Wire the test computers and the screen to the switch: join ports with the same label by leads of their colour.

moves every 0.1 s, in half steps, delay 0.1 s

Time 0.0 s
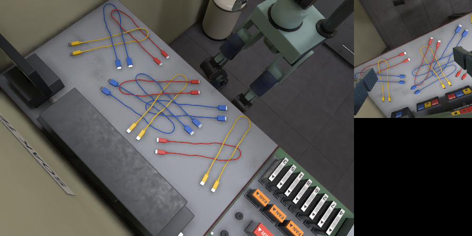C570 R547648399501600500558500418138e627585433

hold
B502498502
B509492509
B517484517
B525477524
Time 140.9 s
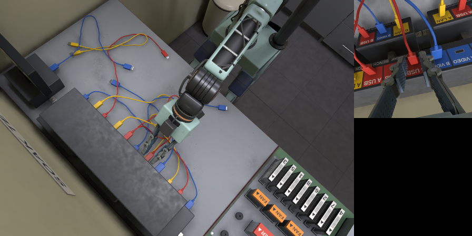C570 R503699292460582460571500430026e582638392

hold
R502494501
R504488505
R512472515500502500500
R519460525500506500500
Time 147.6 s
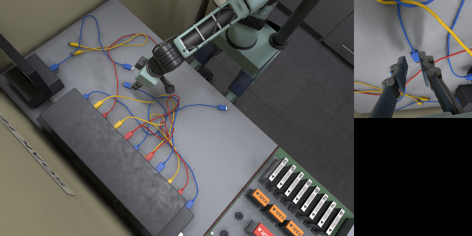C570 R488725363463591519454500411030e582635397

R486478507514500526500e535504480
R492488504509500516500
hold
hold
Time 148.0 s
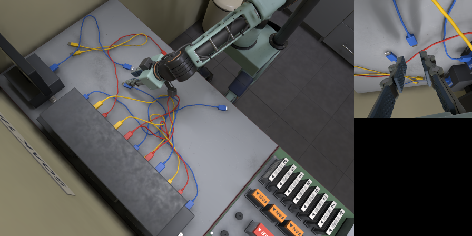C570 R486721364449582527454500411030e589635394

hold
R492512502500492500500
R485528504500486500500
R481544507500484500500
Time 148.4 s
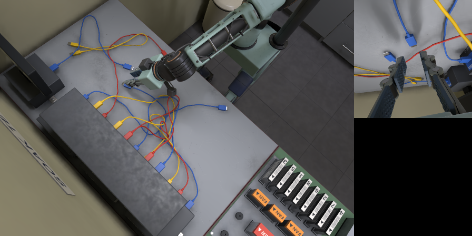C570 R484723365448582525457500410030e589635394

R484554506500486500500
R491554503500490500500
R497542501
R500530500
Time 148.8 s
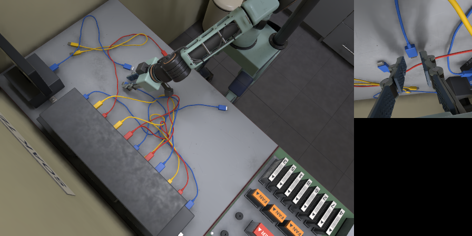C570 R482734366446582521465501406030e587637392

R500518500
R500508500
hold
R501506498498500499490
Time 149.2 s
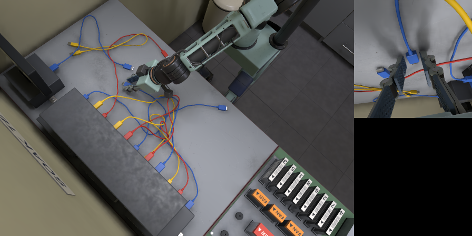C570 R482737366446582521465500406030e586638390

R501506498498500499490
R499506497500500500471
hold
hold
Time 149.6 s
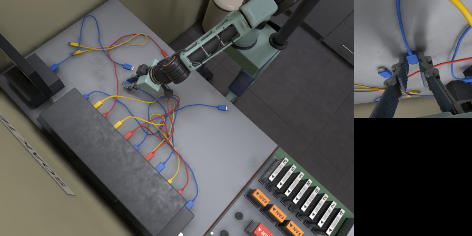C570 R482737366446582521465501407019e586638390

hold
hold
hold
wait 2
R506498502
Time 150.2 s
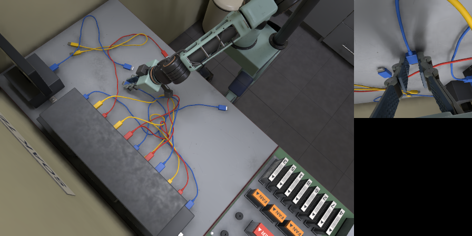C570 R482737366446582521465501406018e586638390

R514490507498498499500
R527474518498496499500
R537464524500494500500
R552464523500492500500
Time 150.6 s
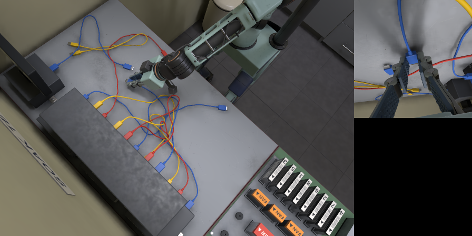C570 R486733369446582519467499406018e589635395

R564468516501490498500
R575476507501488498500
R584480501501486498500
R587484493502484501500
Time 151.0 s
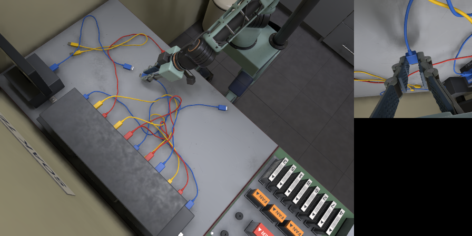C570 R503726371444582513477499403018e598626415

R585486484500482500500
R583488473501480498500
R578490463501480498500
R576490454501480498500
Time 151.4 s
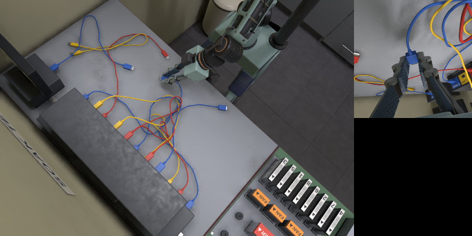C570 R519724367443582506490500401018e598623427

R572490449501478498500
R569490443500476500500
R561488437500476500500
R554484430501476498500
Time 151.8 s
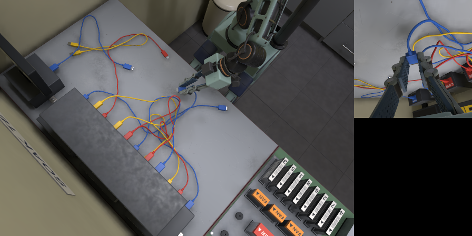C570 R536721353442582495509500400018e599623431

R547482426499476497500
R544482423498474499500
R541480424500474500500
R531478425500476500500
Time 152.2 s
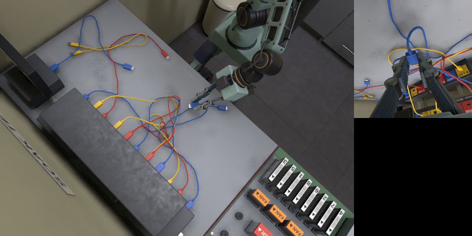C570 R545718339445582486525500403018e601623428

R521476425497478501500
R509472425497478501500
R501470423500480500500
R493470423500480500500
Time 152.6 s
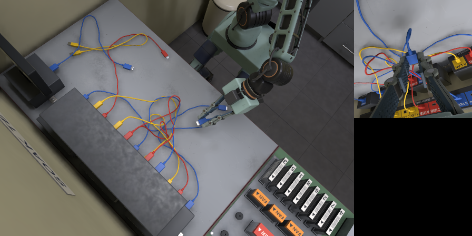C570 R548712322448582477541500409018e604624421

R495470425497480501500
R494470429497480501500
R494472433499482502500
R496480449500486500500
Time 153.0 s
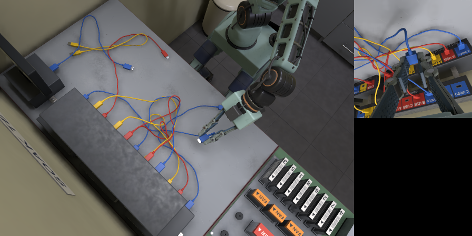C570 R547706306452582470553500416018e605627411

R499488468498492499500e505508482
R497492486497496501500
hold
hold
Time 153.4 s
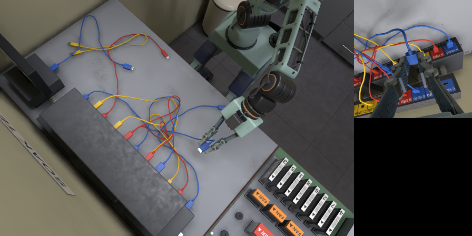C570 R547703300453582467558500419018e605629406

hold
R498498492500498500500
R493496481
R484494466500494500500
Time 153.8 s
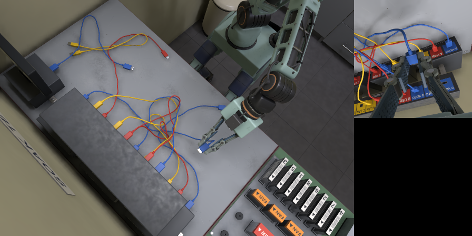C570 R546703299453582466559500419018e605629406

R478490454500490500500
R473488446500488500500
R474488442500488500500
R475488440497488501500
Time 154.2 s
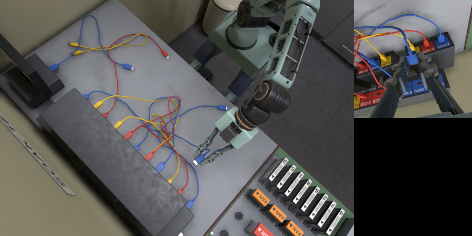C570 R541701289456582464564500423018e603632398

R472486441497488501500
R473490446497490501500
R473494453500492500500
R475498462
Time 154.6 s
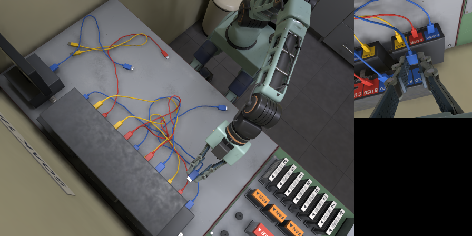C570 R536699277459582460570500429018e597638388

R477502473
R483504482
R491502489497500501500
R494500494
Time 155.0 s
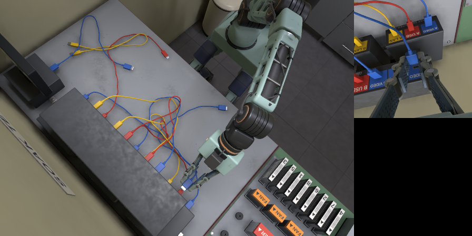C570 R531699271460582459571500430018e593644381

hold
hold
hold
R496498495506500494500
R492498490512500489500
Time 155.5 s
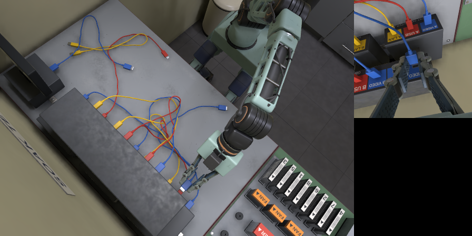C570 R531699271460582459571500430018e593644381

R489502488
R489500491
R491498492
R491500489
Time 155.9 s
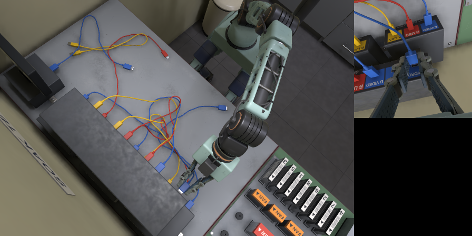C570 R529699269464586464571500430018e588651375

R487500487499500502500
R485500483498500503500
R480500479494500506500
R477500477
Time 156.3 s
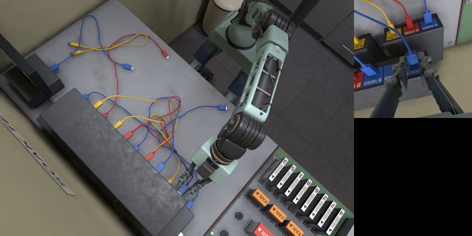C570 R528699267464586464571501430018e586654372

R482500481
R483500482494500506500
R487500487495500504500
R493500493496500502500
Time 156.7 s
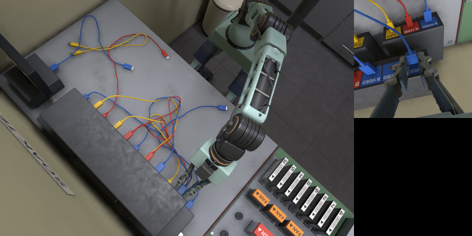C570 R527699267464586464571501430018e585655371

R495498497497500501500
R498498499
R500498500
hold
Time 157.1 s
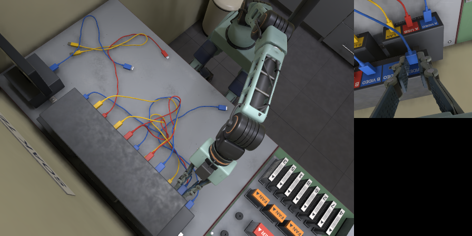C570 R527699267464586464571500430018e586654372

hold
hold
R500498500500500500511
hold
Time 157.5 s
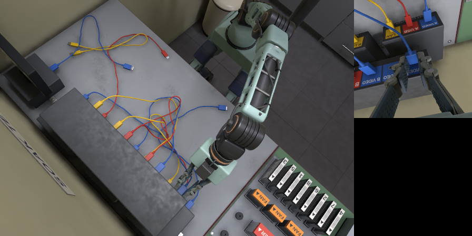C570 R527699267464586463571500430019e586653373

R500502500
hold
R500500500
R504492505
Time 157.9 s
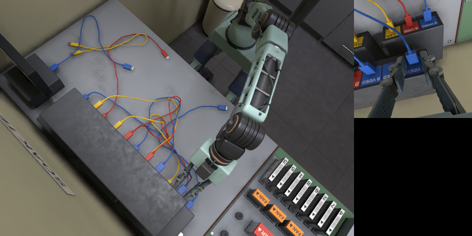C570 R527699267464586463571500430030e586653372

R509484508
R516468516500494500500
R522458524500486500500
R528460538500474500500
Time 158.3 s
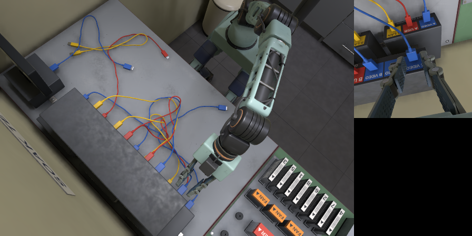C570 R530693270465586461575500434030e588648377

R530476549500462500500
R531500559500454500500
R532516564500448500500
R532524564499444502500
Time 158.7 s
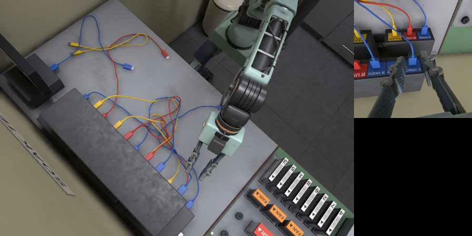C570 R536691280477585453590500457030e588637391

R531528566500444500500
R532530567500444500500
R532528567500444500500
R532528567500442500500
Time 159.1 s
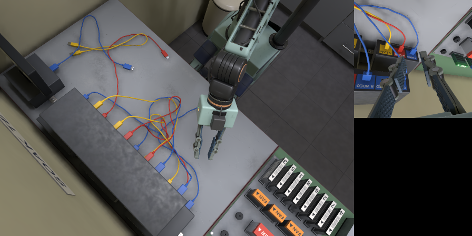C570 R543697295498584446600501497030e587630408

R532528567501442498500
R531528569501442498500
R531528569501442498500
R529528568501442498500
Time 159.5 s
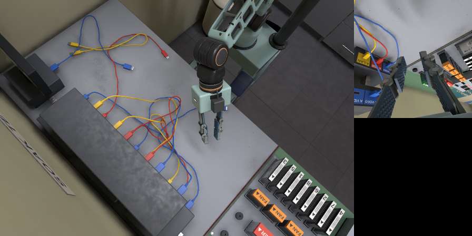C570 R550702309521584450592501539030e585627416

R529528568500442500500
R531530569498442499500
R533528570499442497500
R531528569501444498500
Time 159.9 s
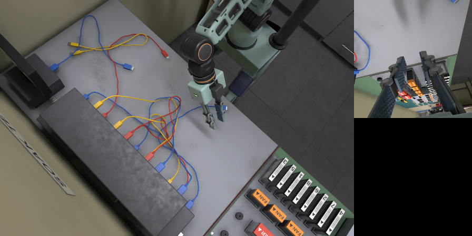C570 R557708324541583461568501574030e582628417

R529528568503444499500
R529528568501444498500
R529528565501446498500
R532532557501452498500
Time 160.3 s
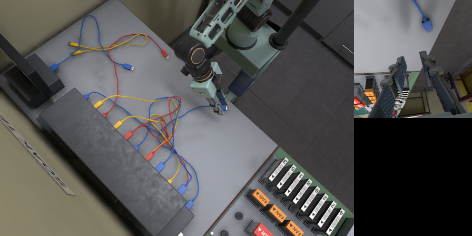C570 R565715341555582484527501596030e579629417

R530534542501464498500
R522530524503480499500
R517522511502490501500
R509510501
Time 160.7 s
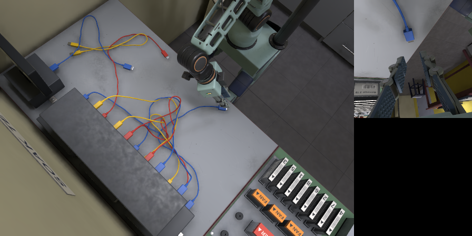C570 R569721347557582494510500600030e578629416

hold
hold
R497514501500504500500
R496530499500506500500
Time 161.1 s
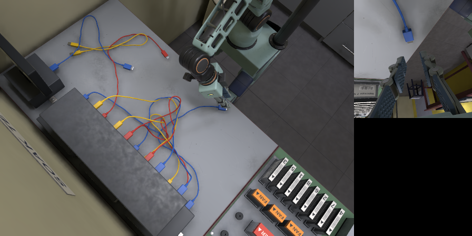C570 R570722347557582495509500600030e579629415

R496546499500506500500e493504486
R496554499500506500500
R497550501
R499540502
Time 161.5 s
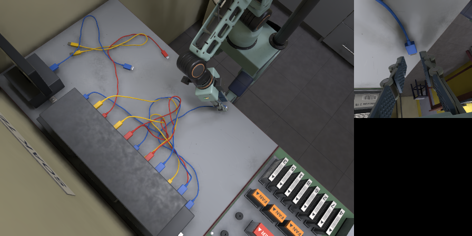C570 R569732347557582493514500599030e577630413

R500526500
R500516500
R500508500
hold
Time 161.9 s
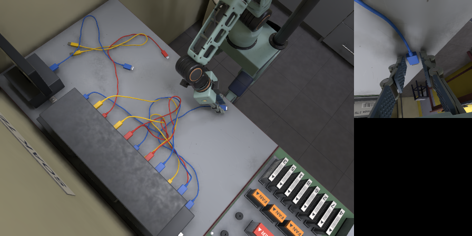C570 R569737347557582492514500599029e575631411

R500502500500500500470
hold
hold
hold
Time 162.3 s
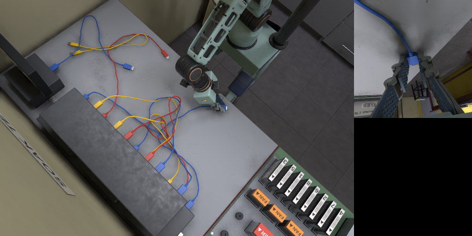C570 R569737347557582492514500599019e574631411

hold
hold
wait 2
R493492500500504500500
R486480500500506500500
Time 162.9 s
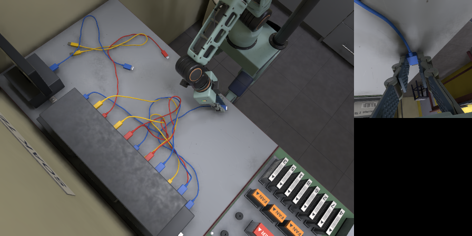C570 R569737347557582492514500599018e575631411

R473462504500510500500
R465448506500514500500
R458440506500518500500
R456438504501520498500
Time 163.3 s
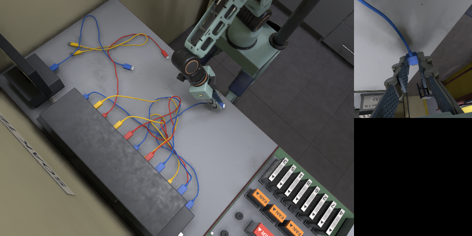C570 R563728348556582487523500597018e577629416

R457438503501520498500
R458440498500522500500
R462452482500530500500
R467466463500540500500
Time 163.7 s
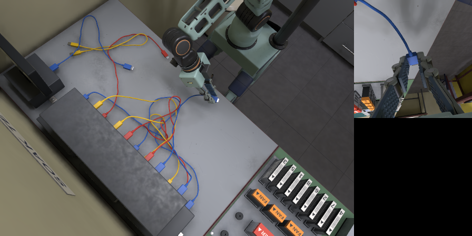C570 R554716348553582479537500593018e578628419

R471474447498548499500
R474482437498554499500
R473486432500556500500
R474486430499556502500
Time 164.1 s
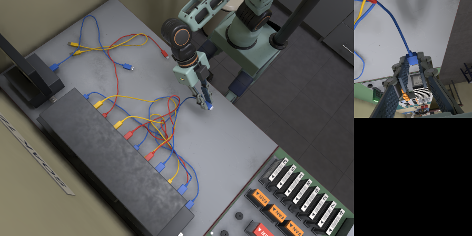C570 R548710338544582463566499575018e580627420

R473484429499558502500
R473484432499558502500
R473486432499558502500
R473486432499558502500
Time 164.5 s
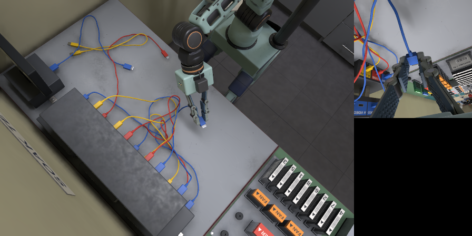C570 R542707323524582448591499541018e584626420

R473484432499556502500
R473484432497556501500
R475484433497558501500
R474486435499558502500
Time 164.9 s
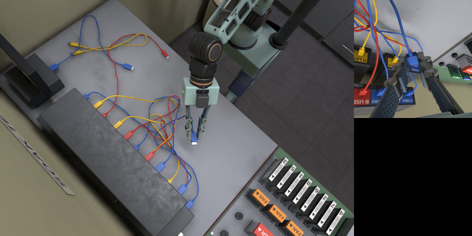C570 R536703308500582443600499500018e586627417

R475486433500556500500
R473486432500556500500
R472488433500556500500
R474488437499552502500
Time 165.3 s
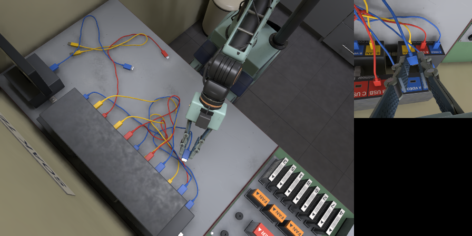C570 R530700293477582448591499458018e588630406

R476492446499544502500
R477498458499530502500
R482502473499516502500
R488504485
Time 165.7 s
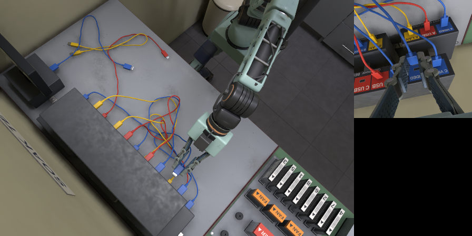C570 R525698281461582459573500432018e590638390

hold
R498500499
hold
hold
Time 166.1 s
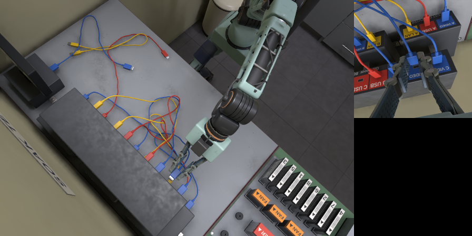C570 R523699279460582459571500430018e589639388

R496502495
R491502492501500498500
R489502491
R491498489
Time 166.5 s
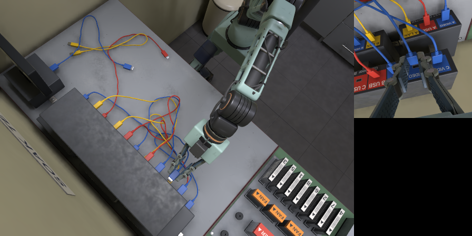C570 R522699278460582460571500430018e588640386

R491500489
R488500489
R484500487498500503500
R479502481
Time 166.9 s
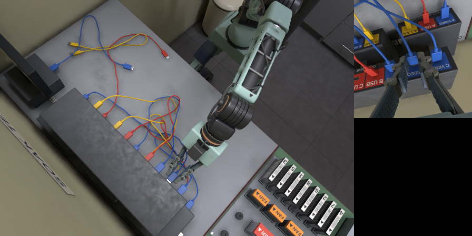C570 R521699277461583460571500430018e587642384

R477502477494500506500
R475502476493500507500
R480502479
hold
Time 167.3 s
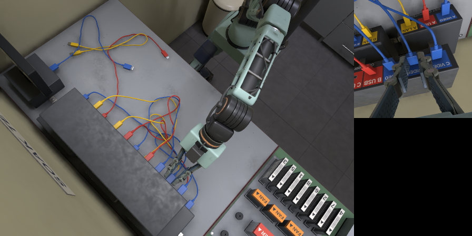C570 R520699276460582460571501430018e586644382

R486502486495500504500
R491500492496500502500
R493500496497500501500
R497500498500500500500
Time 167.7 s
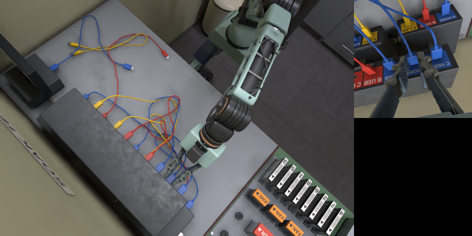C570 R520699276460582460571500430018e586644383

R498500499
hold
hold
R498500499500500500511
hold
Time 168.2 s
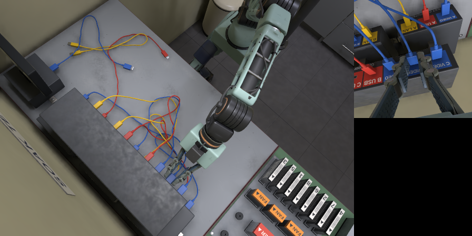C570 R520699276460582460571500430018e586643383

hold
hold
R501498503
R506490506
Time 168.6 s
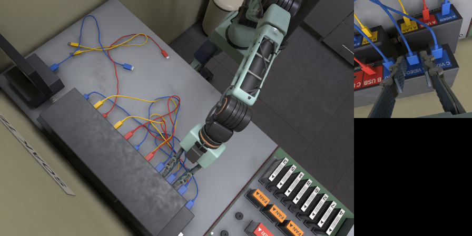C570 R519699275460582460571500430030e586644383

R511476512
R519460522
R512458537500502500494e520476528
R497464551500506500500
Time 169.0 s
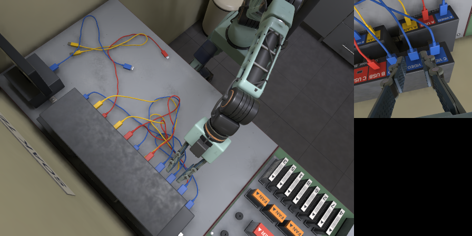C570 R522692281460582460571500429029e589639388

R477482564500508500500
R455500575501508498500
R441512581501508498500
R438516582500508500500
